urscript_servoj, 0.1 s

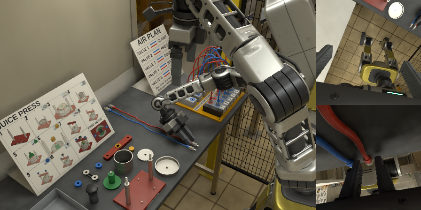R joints 70 17 -100 43 -59 106 -141, 404 -147 21, -76 19 -62, -24 -97 0, 22. L joints 162 22 -128 68 149 -115 36, 361 181 564, 0 0 -100, 0 -100 0, 110. Torso joints 467. Base. Camera 183 828 952, 28 -75 -60, -93 -36 0
servoj([1.2272, 0.3005, -1.7423, 0.7541, -1.0284, 1.8520, -2.4591]) # right
rq_move(205) # right
servoj([2.8271, 0.3913, -2.2334, 1.1794, 2.6001, -2.0077, 0.6241]) # left
rq_move(0) # left
set_torso([0.467])
set_base([0.000, 0.000, 0.0000])

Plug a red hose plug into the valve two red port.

servoj([1.2158, 0.2929, -1.7440, 0.7400, -1.0332, 1.8460, -2.4687]) # right
set_base([0.000, 0.000, -0.0001])
